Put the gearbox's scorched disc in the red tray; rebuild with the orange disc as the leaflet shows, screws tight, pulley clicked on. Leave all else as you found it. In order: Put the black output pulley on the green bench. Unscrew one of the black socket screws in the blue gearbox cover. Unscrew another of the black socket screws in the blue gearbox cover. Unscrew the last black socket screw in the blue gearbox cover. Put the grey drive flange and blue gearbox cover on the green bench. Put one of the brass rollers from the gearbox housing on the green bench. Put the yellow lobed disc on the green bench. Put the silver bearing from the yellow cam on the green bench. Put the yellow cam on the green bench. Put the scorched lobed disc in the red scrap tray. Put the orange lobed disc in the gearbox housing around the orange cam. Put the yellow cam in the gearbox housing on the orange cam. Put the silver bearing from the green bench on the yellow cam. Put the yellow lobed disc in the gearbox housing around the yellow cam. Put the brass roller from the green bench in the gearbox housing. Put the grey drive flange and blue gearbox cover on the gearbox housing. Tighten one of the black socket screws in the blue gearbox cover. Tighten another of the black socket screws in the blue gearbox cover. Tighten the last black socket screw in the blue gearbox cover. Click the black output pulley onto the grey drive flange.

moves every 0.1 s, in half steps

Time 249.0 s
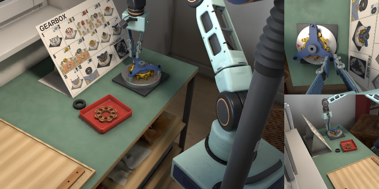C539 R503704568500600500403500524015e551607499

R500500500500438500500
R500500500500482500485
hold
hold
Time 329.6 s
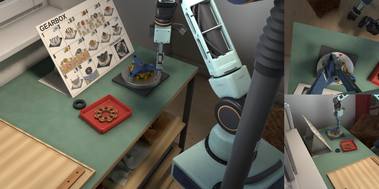C539 R529704549500600500483500401008e533588473

R496500500500548500500
R496500500500514500500
hold
hold
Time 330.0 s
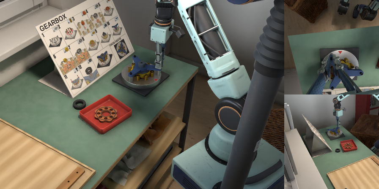C539 R529704549501600500462500408008e531589472

R498500500500498502515
R498500500500498502511
R500502500
hold
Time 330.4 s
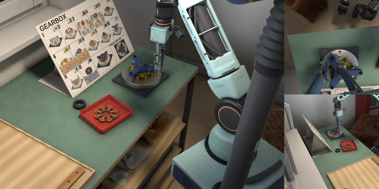C539 R528704549500600500462500407019e532589472

hold
hold
R500488500
R498476498500498500540
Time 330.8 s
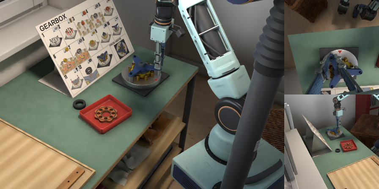C539 R528703549500600500463500407019e532589472

R486468491500482500500
R467468481500464500500
R442478467500448500500
R420490454500436500500
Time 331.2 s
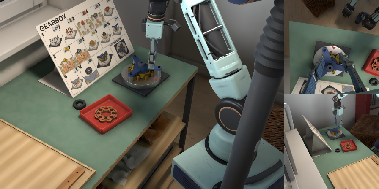C539 R519696544500600500493500400058e533585467

R412498450500430498500
R412500452500430498500
R412500452500430500500
R412500450500432502500
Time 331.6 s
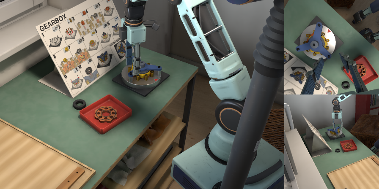C539 R499696533500600500545500411059e530584462

R412500450500432502500
R412500450500430500500
R412500450500430500500
R412500450500430500500
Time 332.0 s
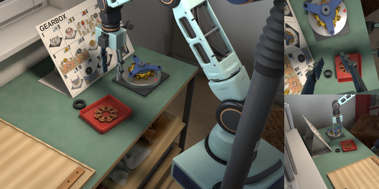C539 R479696522500600501584500446059e526584459

R412500450498430502500
R412502450498430502500
R414512452500432500500
R418526454500432500500
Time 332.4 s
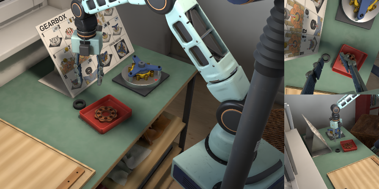C539 R460698511501600500600499496059e520589458

R436554465500430502500
R457574476500432502500
R475572487500446502500
R490554496500462502500
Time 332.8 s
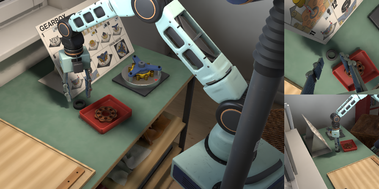C539 R451712507501600500591500541059e513597462

R500528500500480502500
R502510500
hold
hold
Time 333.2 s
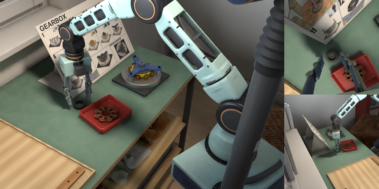C539 R452715507500600500589500546059e513598463

R500510500
R500520500
R500524500
R500520500
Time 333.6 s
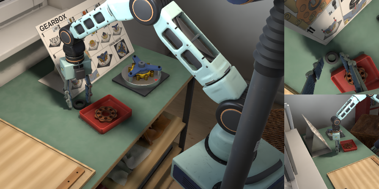C539 R452719507500600500589500546059e512600464

R500514500
hold
hold
R500498500500500500460
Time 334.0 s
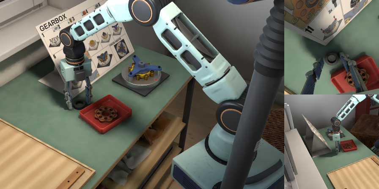C539 R452720507500600500589500546059e512600464

R500500500500500500460
R500500500500500500460
R500500500500500500460
R500500500500500500490
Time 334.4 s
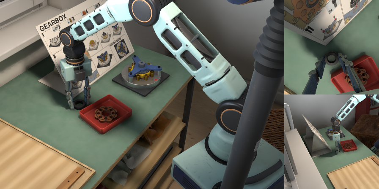C539 R452720507500600500589500546046e512600464

R500500500500500500490
R500500500500500500490
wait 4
R500472500
R502442502
R510414508
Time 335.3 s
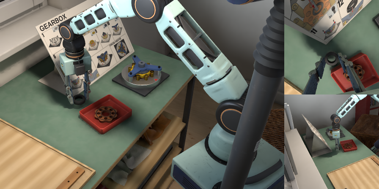C539 R452711507499600500589500546046e513597463

R521404515
R537408528
R554424542
R570454553
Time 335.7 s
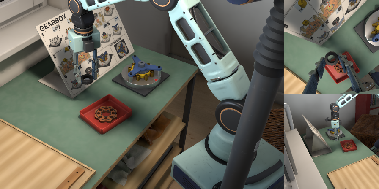C539 R460694513499600500589500546046e523588462

R579480561
R585494566
R587498568
R585500566
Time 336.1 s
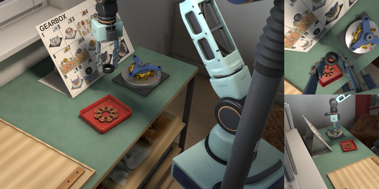C539 R480691529500600500589501546046e532585466

R585502566
R585502566
R585500566
R585504564
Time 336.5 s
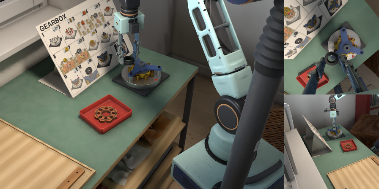C539 R497691541500600499589501546046e539585472

R581512560
R558528545502500500500
R531536525
R512524509
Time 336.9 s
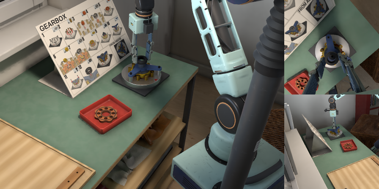C539 R510697551499600500589501546046e543588479

hold
R500498500
hold
hold
R500504500
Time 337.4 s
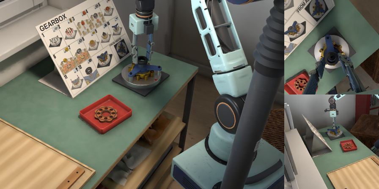C539 R511698551500600500589500546046e543588479

R500506500
R500506498
R500504498
R500504500
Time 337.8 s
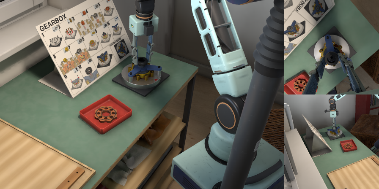C539 R511699551500600500589500546046e543588479

R500506500
R500508500
R500510500
R500510500
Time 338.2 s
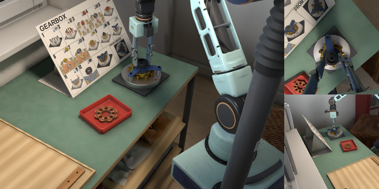C539 R511701551500600500589500546046e542589480

R500510500
R500510500
R500510500
hold
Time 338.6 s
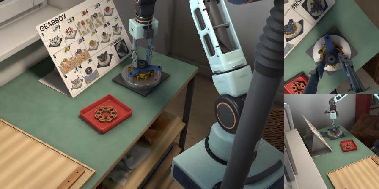C539 R511702551500600500589500546046e542589480

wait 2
R500498500
R500496500
R500494500
hold
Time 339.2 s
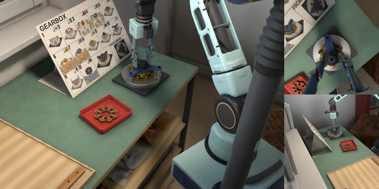C539 R511702551500600500589500546046e542589480

hold
R500502500
R500504500500500500515
R500504500500500500512
hold
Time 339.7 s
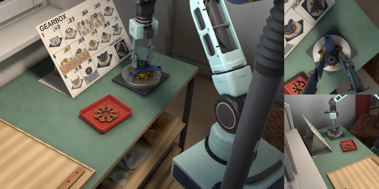C539 R511703551500600500589500546056e542590480

hold
hold
hold
R500486500
R500472500
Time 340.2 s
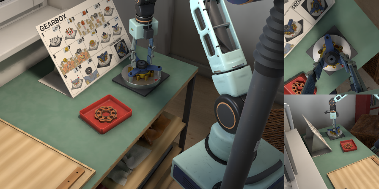C539 R511702551500600500589500546059e542589480

R500454498
R500442498
R504420494
R507406486
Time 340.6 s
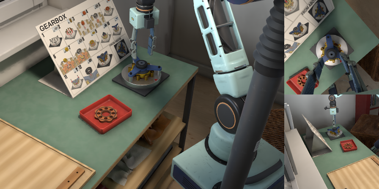C539 R511691551500600500589500546059e545585476

R515404471
R524416455
R535448432
R540476418
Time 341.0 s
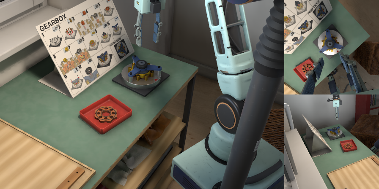C539 R516671541499600501589500546059e551575463

R537494428
R528500449
R515502473
hold
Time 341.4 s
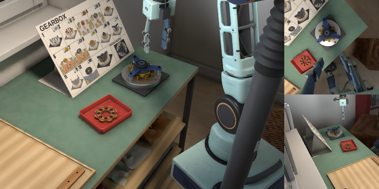C539 R522670529499600501589500546059e557569453

hold
hold
hold
hold
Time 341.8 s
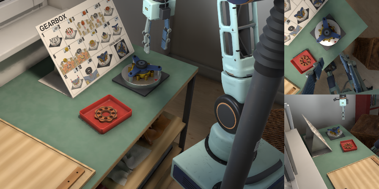C539 R522670529500600500589500546059e557570453

hold
hold
hold
hold
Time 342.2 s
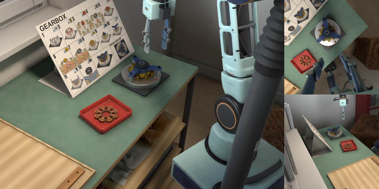C539 R522670529500600500589500546059e557570453

hold
hold
hold
hold
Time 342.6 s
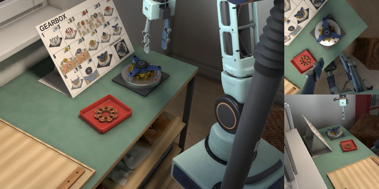C539 R522670529500600500589500546059e557570453

done
